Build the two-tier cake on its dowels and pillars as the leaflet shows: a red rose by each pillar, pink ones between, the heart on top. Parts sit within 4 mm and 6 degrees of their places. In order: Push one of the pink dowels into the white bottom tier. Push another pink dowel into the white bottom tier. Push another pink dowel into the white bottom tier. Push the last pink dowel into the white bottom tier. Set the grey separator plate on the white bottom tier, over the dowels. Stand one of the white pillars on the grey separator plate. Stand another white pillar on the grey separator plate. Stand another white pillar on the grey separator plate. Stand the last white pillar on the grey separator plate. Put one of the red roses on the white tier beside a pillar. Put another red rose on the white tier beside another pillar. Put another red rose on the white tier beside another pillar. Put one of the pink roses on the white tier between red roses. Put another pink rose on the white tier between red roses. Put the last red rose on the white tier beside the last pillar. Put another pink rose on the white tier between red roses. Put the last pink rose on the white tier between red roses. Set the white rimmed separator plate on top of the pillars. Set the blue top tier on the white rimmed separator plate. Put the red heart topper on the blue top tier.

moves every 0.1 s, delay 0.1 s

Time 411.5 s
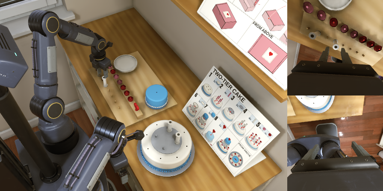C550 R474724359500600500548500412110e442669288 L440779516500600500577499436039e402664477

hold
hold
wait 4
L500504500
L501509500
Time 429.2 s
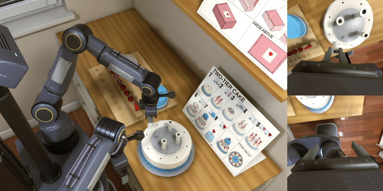C550 R474724359500600500548500412110e442669288 L506757427500600500500500400023e441667455

L508507487500504500500
L502505495
hold
hold
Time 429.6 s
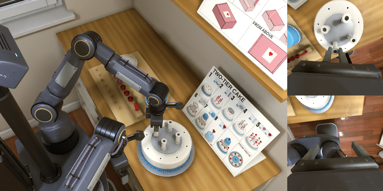C550 R474724359500600500548500412110e442669288 L509760421500600500494500400023e445669453

hold
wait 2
L499499501
L498499502
hold
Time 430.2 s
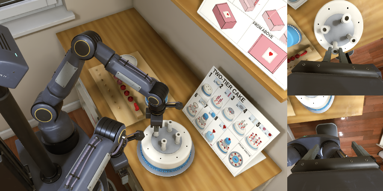C550 R474724359500600500548500412110e442669288 L509760421500600500494500400023e445669453

hold
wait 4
L499503500
L499506500499501499500
L499508500
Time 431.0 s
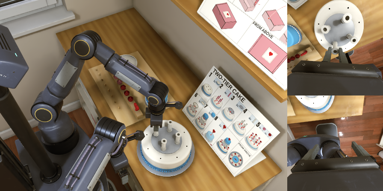C550 R474724359500600500548500412110e442669288 L509760421500600500494500400023e445669453

L499508500
L499508500
L499508500
hold
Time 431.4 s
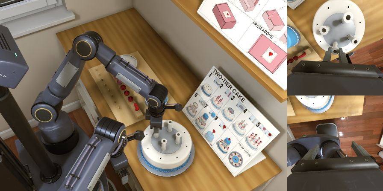C550 R474724359500600500548500412110e442669288 L509764421501600499493499400023e446670453

hold
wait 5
L499499500500500500513
hold
hold
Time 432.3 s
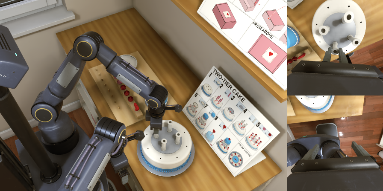C550 R474724359500600500548500412110e442669288 L509765421500600499493499400023e446671453

hold
hold
hold
L498496500
L498489500
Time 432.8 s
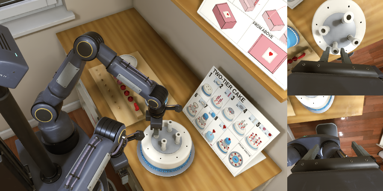C550 R474724359500600500548500412110e442669288 L509765421500600499493499400036e446671453

L497477503
L494465509500501499500
L489465519500502498500
L483475531500503497500
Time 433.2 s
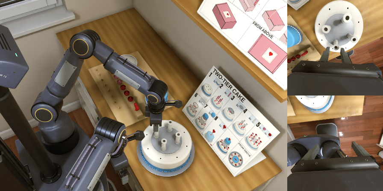C550 R474724359500600500548500412110e442669288 L508754424501600499493499400036e439666455

L479491540500504496500
L478508543500504496500
L477518544500504496500
L476522546499505495500
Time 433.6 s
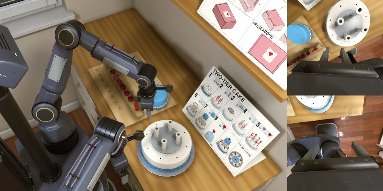C550 R474724359500600500548500412110e442669288 L500753440507600499487500401036e426662463

L476522545499505495500
L476523545500504496500
L477524544500504496500
L477523544499505495500
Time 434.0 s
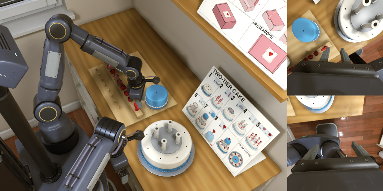C550 R474724359500600500548500412110e442669288 L490763459513599497480500402036e416662470

L477524543499505496500
L477526544500504496500
L481528538500503496500
L484529531499503497500
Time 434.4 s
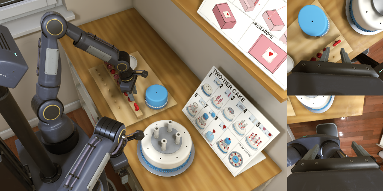C550 R474724359500600500548500412110e442669288 L481773477519598495474500403036e410665477

L488526521500502498500
L493520511500501499500
L497511504
L499504501
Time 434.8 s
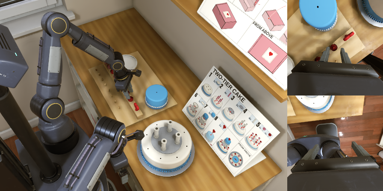C550 R474724359500600500548500412110e442669288 L477784484521597493471499404036e411669482

hold
hold
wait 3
L501504500500501499500
L502510501
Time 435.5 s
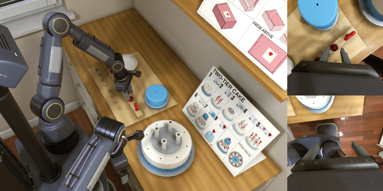C550 R474724359500600500548500412110e442669288 L477784484521597493471500404036e411670483

L502514501
L501515500501500500500
L500513500
L499510499
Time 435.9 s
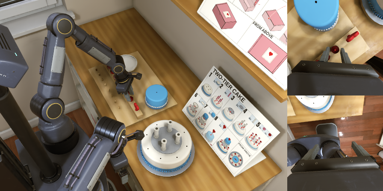C550 R474724359500600500548500412110e442669288 L478790485522597494470500404036e416673485

L499505499
hold
hold
L499499500500500500497
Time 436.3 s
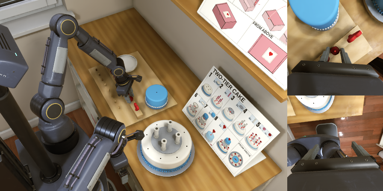C550 R474724359500600500548500412110e442669288 L478792485522597494470500404036e417673485

L499499500500500500496
hold
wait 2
L499499500500500500497
hold
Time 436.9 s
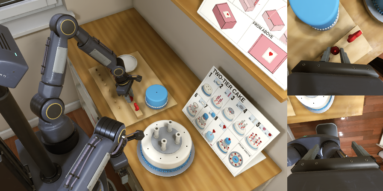C550 R474724359500600500548500412110e442669288 L478792485522597494470500405029e416673485

L500499499500500500497
L500500499
hold
L499499500
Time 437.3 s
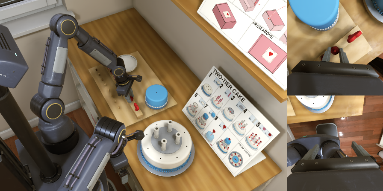C550 R474724359500600500548500412110e442669288 L478792485522597494470500405027e417673485

L499493500500500500497
L499485500500500500496
L500476499500500499508e484491495
L502469497e482488492
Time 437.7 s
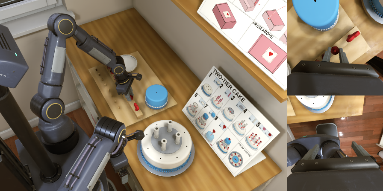C550 R474724359500600500548500412110e442669288 L478787485522597494470500404025e413671484

L509464492500499500500e488487488
L520461484500497500500
L530468477500496500500
L538476471500495500500
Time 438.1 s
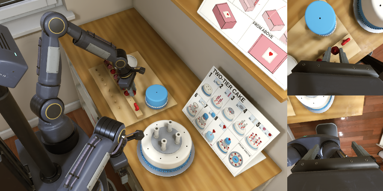C550 R474724359500600500548500412110e442669288 L484774481523597495473501404026e410667480

L542487468499495500500
L543492468499495500500
L542495469500494500500
L542495467500494500500
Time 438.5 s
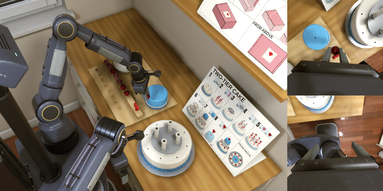C550 R474724359500600500548500412110e442669288 L501768468522597495480500402026e421667475

L542495466500494500500
L542495466500495499500
L541495465500495499500
L539494463500494499500
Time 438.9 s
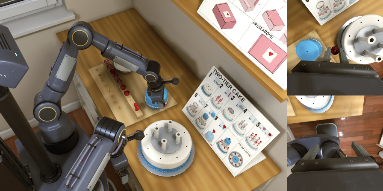C550 R474724359500600500548500412110e442669288 L522767453522597498490500401026e440672466

L536494461500494500500
L534495458500494500500
L530496457500495499500
L526495453500495499500
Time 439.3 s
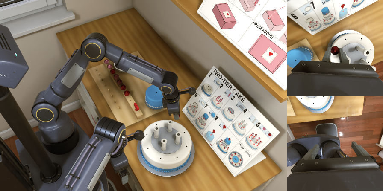C550 R474724359500600500548500412110e442669288 L537765436522598500498500400026e453677454

L518495450499495499500
L511498450499495500500e515509470
L506505455500496500500e513510474
L503513466500497500500
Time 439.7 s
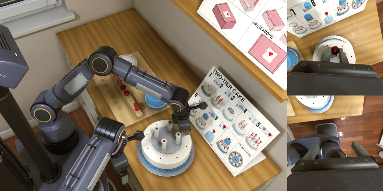C550 R474724359500600500548500412110e442669288 L543765415522598501505500400026e461681441

L501515480500498499500
L499513492
L498507498
hold
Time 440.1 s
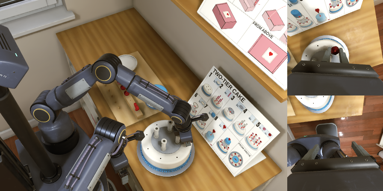C550 R474724359500600500548500412110e442669288 L544770410523597502507500400026e463684437

hold
L499499501
hold
hold
hold
L499499501
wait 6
L499502502
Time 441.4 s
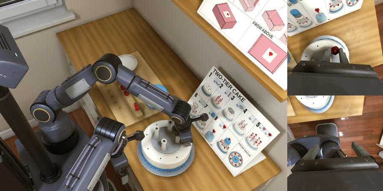C550 R474724359500600500548500412110e442669288 L544770410523597502507500400026e463684437

L500506502
L500508502
L500507501
L499509501
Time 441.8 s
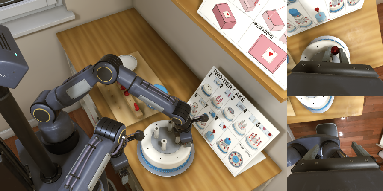C550 R474724359500600500548500412110e442669288 L544773411523597502507500400026e464685437

L499512500
L499512500
L499510500
L498506501
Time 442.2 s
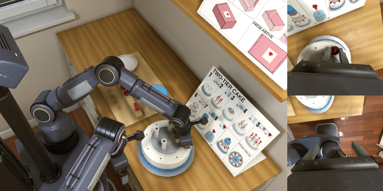C550 R474724359500600500548500412110e442669288 L544778410523597502507500400026e465687437

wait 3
L499500500500500500510
L499500500500500500508
hold
hold
